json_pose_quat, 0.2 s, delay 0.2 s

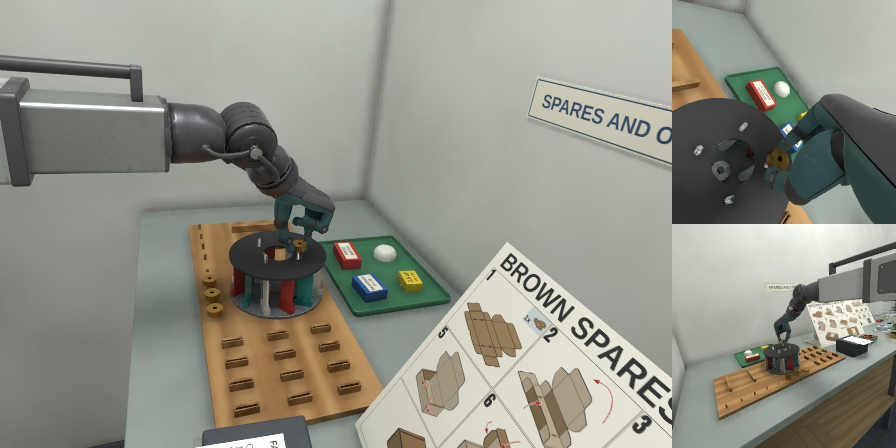R 751 -17 975, 1 0 -100, 98 21 1, 4, tips 15 29 122, 15 65 123, 7 33 70, -7 29 64, -17 31 57. Base. Camera 439 -605 1335, 49 76 -43, 86 -50 9
{"arm": {"position": [0.751, -0.017, 0.975], "rotation": [0.006, 0.628, 0.778, 0.003], "gripper": 0.004, "thumb": [0.015, 0.029, 0.122], "index": [0.015, 0.065, 0.123], "middle": [0.007, 0.033, 0.070], "ring": [-0.007, 0.029, 0.064], "little": [-0.017, 0.031, 0.057]}, "base": [0.000, 0.000, 0.000]}

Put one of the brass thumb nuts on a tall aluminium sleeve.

{"arm": {"position": [0.751, -0.017, 0.966], "gripper": 0.000, "thumb": [0.016, 0.039, 0.119], "index": [0.016, 0.055, 0.121], "middle": [0.007, 0.032, 0.070], "ring": [-0.008, 0.029, 0.062]}}
